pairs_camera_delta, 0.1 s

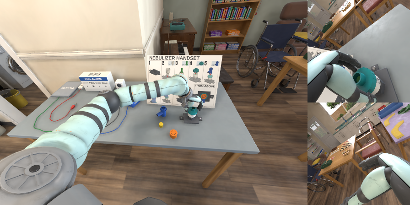R 504 65 64, 24 -49 84, 93 35 -6, 81, tips 13 -10 103, 18 89 104, 3 90 105. L 206 40 616, 6 74 67, -96 24 -18, 63, tips 13 -2 105, 18 -77 106, 3 -77 106. Base. Head 30 36. Camera 533, -6 -73 -68

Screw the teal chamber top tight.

R: position x=+1 y=+0 z=+0 | L: position x=+1 y=+0 z=+1 rotation rx=-1.5 ry=-16.9 rz=-15.5 grip=+1 thumb thumb_x=+0 thumb_y=+1 thumb_z=+0 index index_x=+0 index_y=+0 index_z=+0 middle middle_x=+0 middle_y=-1 middle_z=+0 | base forward=+0 left=+0 turn_left=+0.0
